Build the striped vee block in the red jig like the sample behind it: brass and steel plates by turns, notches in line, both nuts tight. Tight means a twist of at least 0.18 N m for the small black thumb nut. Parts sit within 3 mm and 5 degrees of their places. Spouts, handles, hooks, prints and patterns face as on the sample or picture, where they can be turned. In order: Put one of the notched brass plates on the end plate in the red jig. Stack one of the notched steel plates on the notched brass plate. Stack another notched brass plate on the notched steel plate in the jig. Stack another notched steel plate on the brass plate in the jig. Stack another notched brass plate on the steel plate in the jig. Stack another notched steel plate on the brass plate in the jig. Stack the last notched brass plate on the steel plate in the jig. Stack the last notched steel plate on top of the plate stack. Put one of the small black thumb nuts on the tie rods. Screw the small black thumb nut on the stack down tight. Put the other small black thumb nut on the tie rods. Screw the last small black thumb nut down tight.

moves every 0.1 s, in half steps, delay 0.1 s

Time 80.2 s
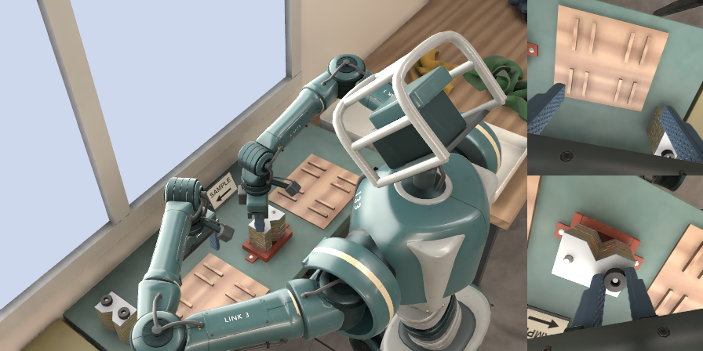C545 R487785491500600500489500401025e540714542 L454767448500600500439500421110e451719374

R499500501500612500500
R500500503500612500500
R500500503500612500500
R500500503500612500500e501484499
R500500503500612500500
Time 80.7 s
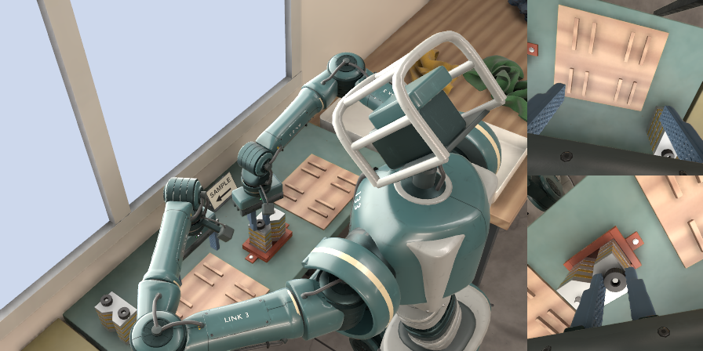C545 R487785491500600500409500458025e540712542 L454767448500600500439500421110e451719374

R501500504501612499500
R503500503501612499500
R503500503501612499500
R503500503501612499500
R503500503501612499500
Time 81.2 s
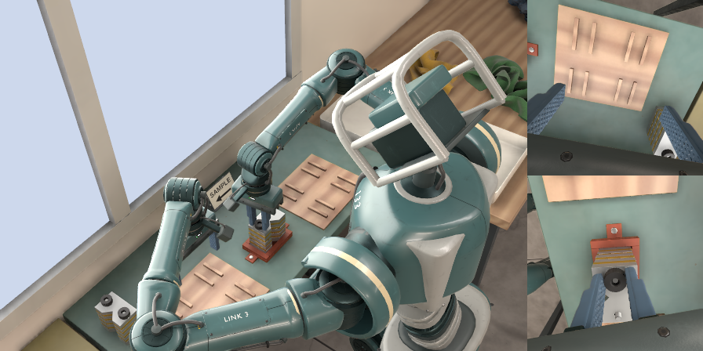C545 R487785491500600500417500556025e539709541 L454767448500600500439500421110e451719374

R503500503501612499500
R504500502501612499500e500480494
R504500502500612500500
R504500502499612499500
R504500502499612499500
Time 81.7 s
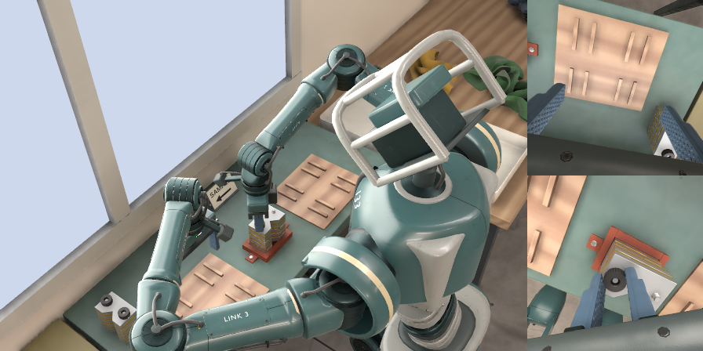C545 R487785491500600500505500600025e539706539 L454767448500600500439500421110e451719374

R501500501501612499500
R499500501501612499504e498476489
R500500503500612500500
R500500503500614500500
R503500503501614499500
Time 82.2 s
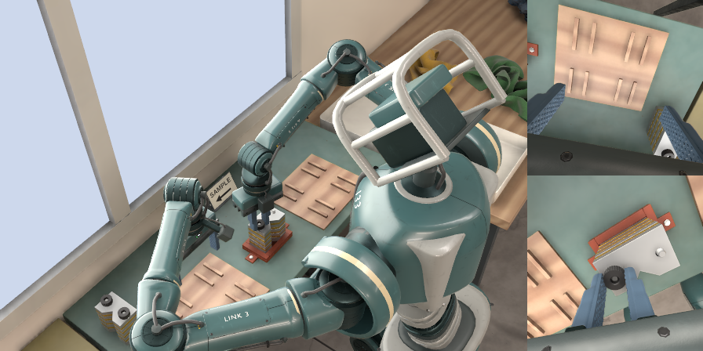C545 R487785491500600499588500548023e539701538 L454767448500600500439500421110e451719374

R503500503501614499500
R503500503501614499500
R503500500499608499500
R503500500499570499500
R503500500500526500504
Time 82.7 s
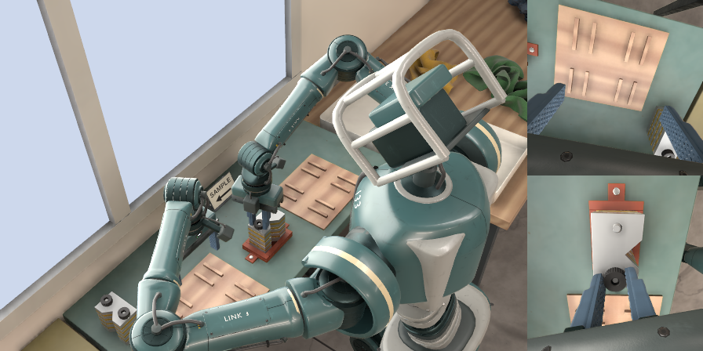C545 R487785492500600500589500454024e538696534 L454767448500600500439500421110e451719374

R503500497500504500504
hold
R501500499
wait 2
R501500499500498500515
hold
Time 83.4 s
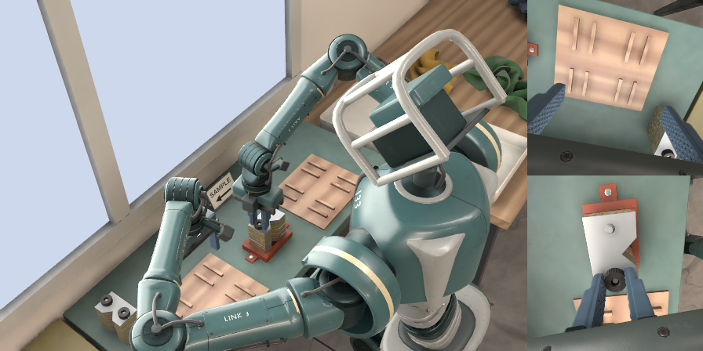C545 R487785492500600500586500449025e539695534 L454767448500600500439500421110e451719374

hold
hold
R500492503500496500500
R500478508500488500500
R500474524503468500500
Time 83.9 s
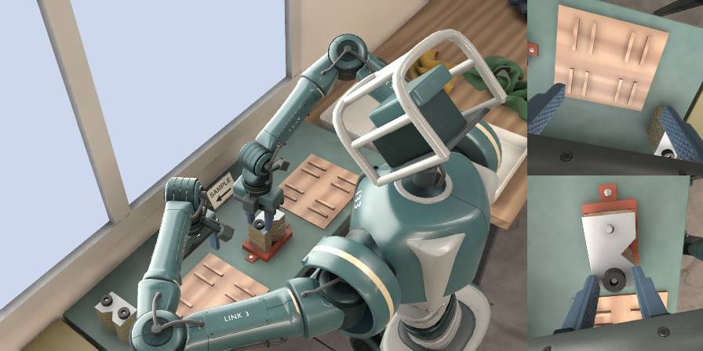C545 R487784492500600500587500451038e539695534 L454767448500600500439500421110e451719374

R500480543504440502500
R501490558505416503500
R502502568508402503500
R500510572510396502500e531514534
R499516574511394501500
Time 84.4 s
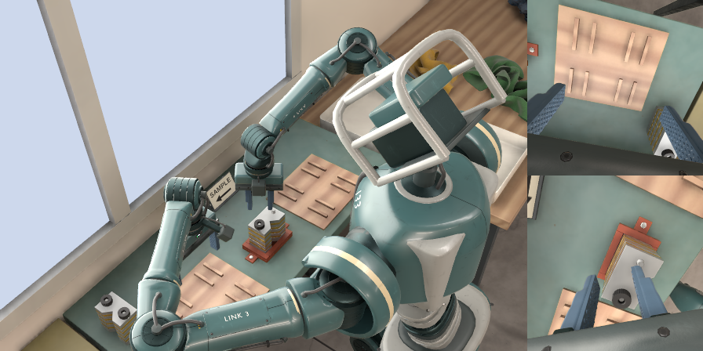C545 R487781504497600503600503508038e545696542 L454767448500600500439500421110e451719374

R499518574513394499500
R500518572514394498500
R502518574516394497500
R500518575517394495500e526514523
R499516574517394495500e526510520
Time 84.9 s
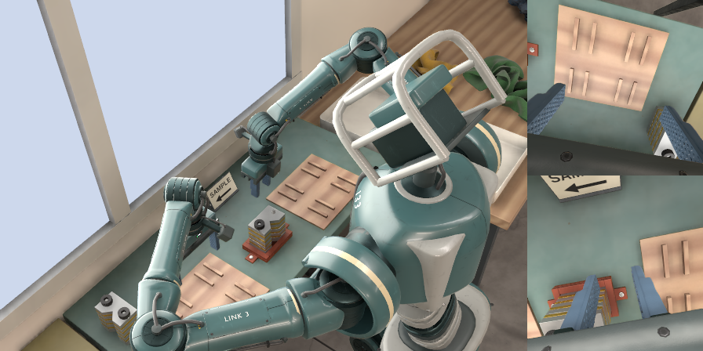C545 R488785523492599509550496587038e553702550 L454767448500600500439500421110e451719374

R500518572519394494500
R500518572519396491500
R499518574520396490500
R500518572522396488500
R502518574522396488500e522508513
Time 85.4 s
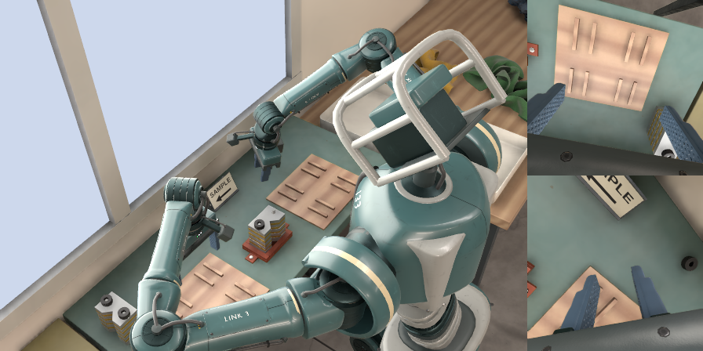C545 R487790543487598515457480588038e560706556 L454767448500600500439500421110e451719374

R500516572523396487500
R500516572525396486500
R500518572526398484500
R500518572528398483500
R499516568528400483500
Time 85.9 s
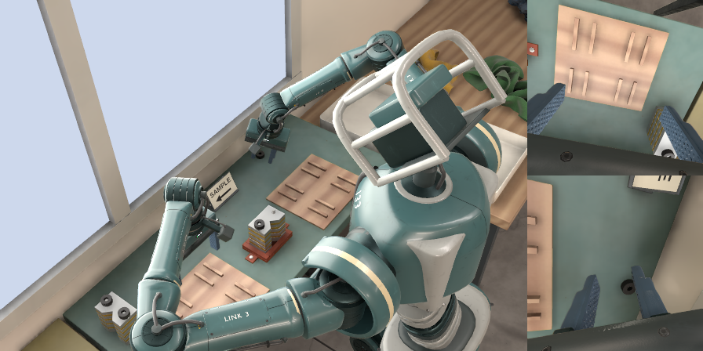C545 R488795562481596521403479511038e565710559 L454767448500600500439500421110e451719374

R500516557527404482500
R500514543522420483500e508520506
R500510521516444488500e507516505
R501506507509468492500
R499500501504486496500
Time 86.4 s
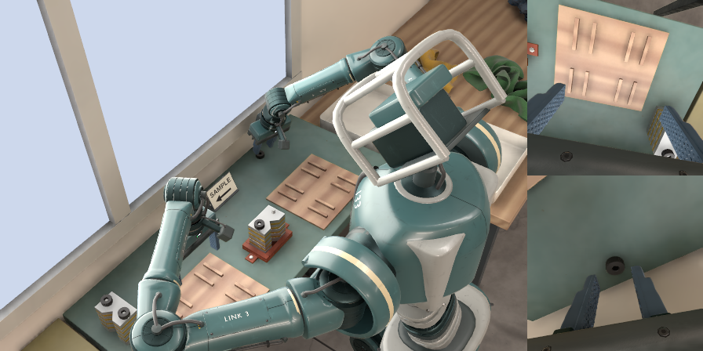C545 R488799575478594525422498437038e568715561 L454767448500600500439500421110e451719374

hold
hold
hold
R500504500
R499508501
R496518504
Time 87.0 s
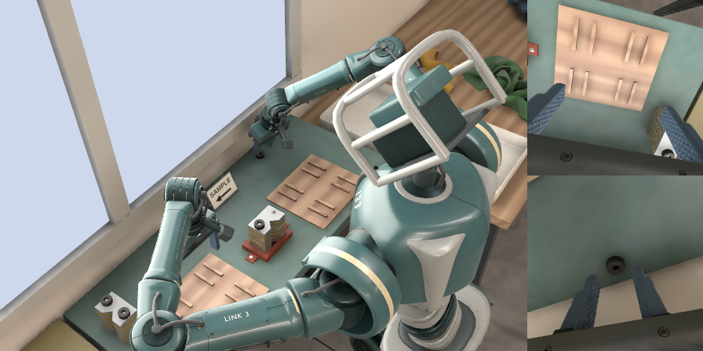C545 R488799576478594525426501433038e568715560 L454767448500600500439500421110e451719374

R493526507
R494528508
R494526508
R495520507
R496512504
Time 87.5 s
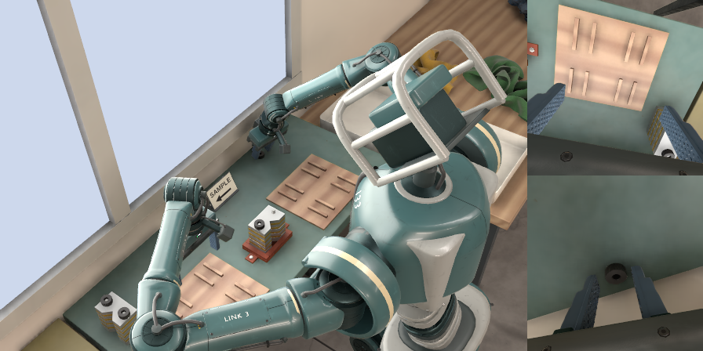C545 R486805577478594525426501433038e565719560 L454767448500600500439500421110e451719374

R499506501
R500502500
hold
R500500500500500500480
hold
hold
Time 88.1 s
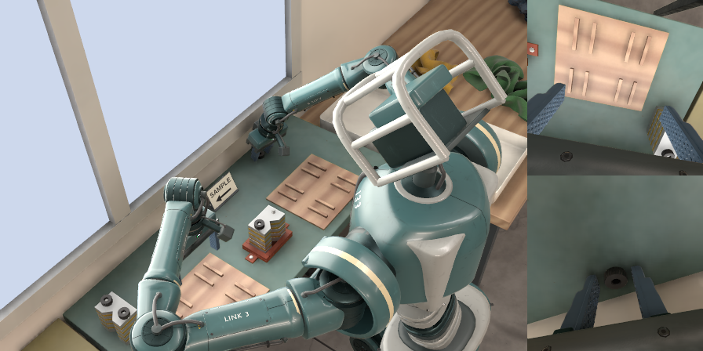C545 R486807578478594525426501433038e564720560 L454767448500600500439500421110e451719374

hold
hold
hold
R500492500500500500493
R500476500500500500504
R500452497500498500500
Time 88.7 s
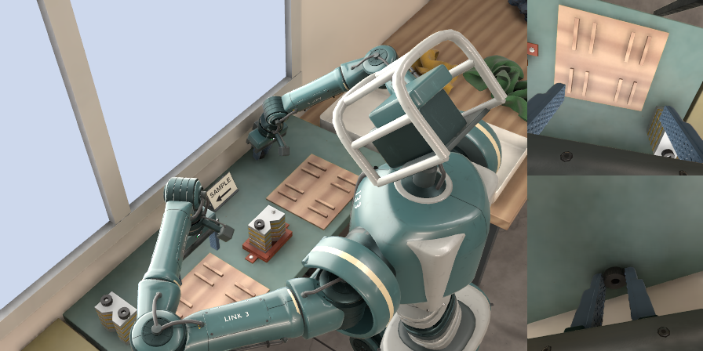C545 R486807578478594525426501433024e564720560 L454767448500600500439500421110e451719374

R502430493500496500500
R503414479499492499500
R504408456500484497500
R505420431500478497500
R506444411497472497500e513460496
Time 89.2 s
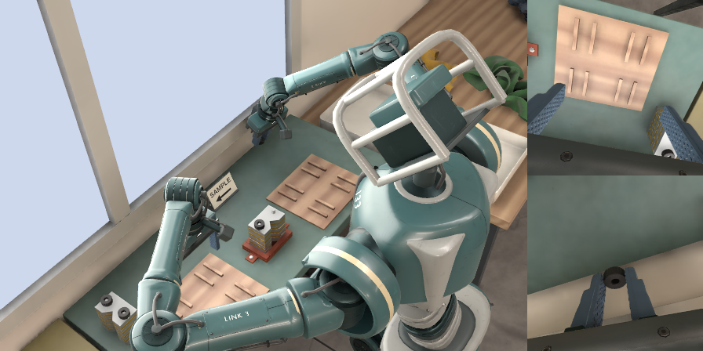C545 R486788573476594524431501428024e570710560 L454767448500600500439500421110e451719374

R508468401497470497500
R507488400499470499500
R507500400499470499500
R507502400497470500500
R508500398497470500500
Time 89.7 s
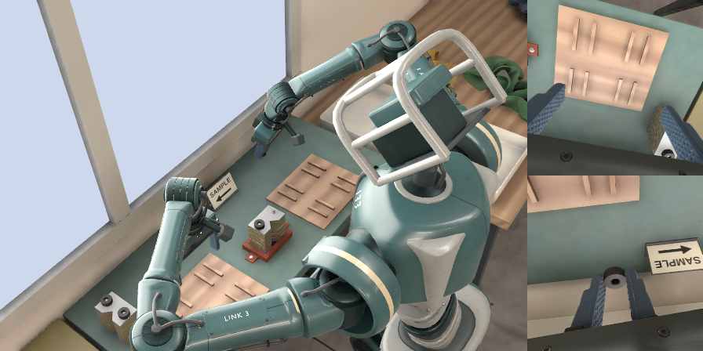C545 R488780548473595516453501412024e571703559 L454767448500600500439500421110e451718374

R508500398499470501500
R507502400499472501500e473486484
R507502400499472501500
R507500403501470501500
R507500405500472503500
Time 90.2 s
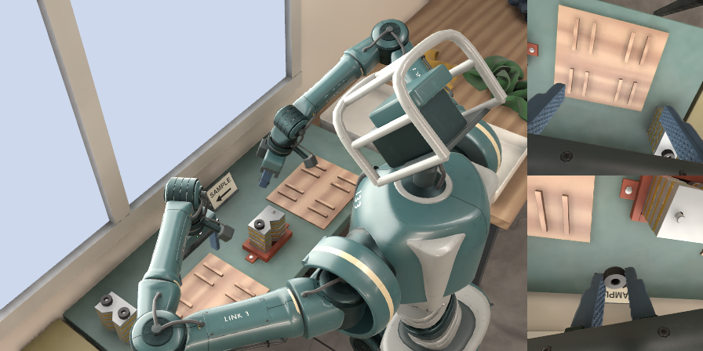C545 R490780520469595507478500402024e565701556 L454767448500600500439500421110e451719374

R506500420500476503500
R504500445500484503500
R505500469500490500500
R502500487
hold
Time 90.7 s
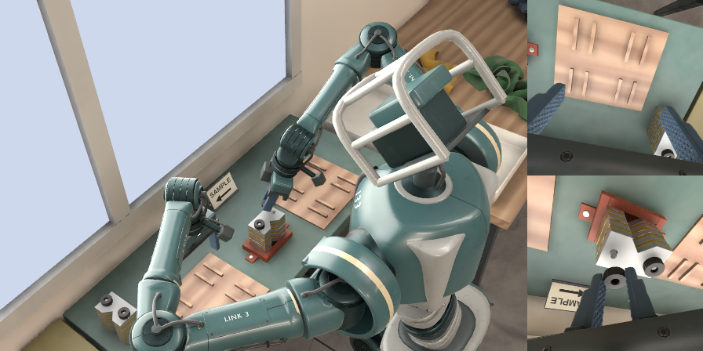C545 R492780503466594501497500400024e558700552 L454767448500600500439500421110e451719374

hold
R504502502499498501500
R508504500499496501500
R516508499500494500500
R518510500500492500500
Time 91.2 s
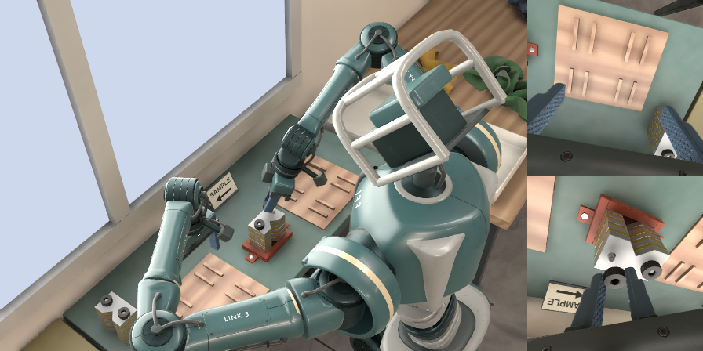C545 R493780502466594500499499400024e559700553 L454767448500600500439500421110e451719374

R514510501
R508510500500498500500
R503510500
R500510500
R500508500
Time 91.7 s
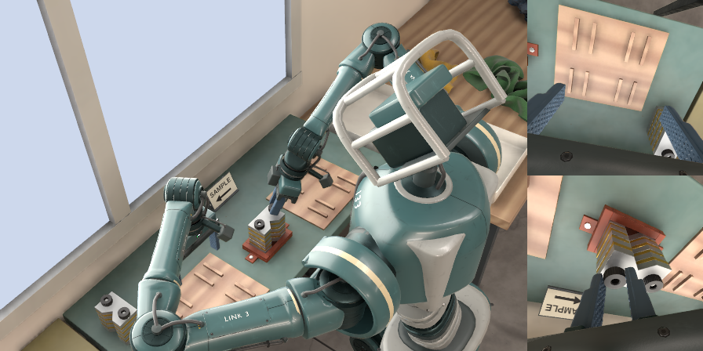C545 R496783502466594499502500400024e560702554 L454767448500600500439500421110e451719374

R500504500500506500500
R500502500500538500500
R500502500500574500504
R500502500500592500500e448494466
R500502500500594500500
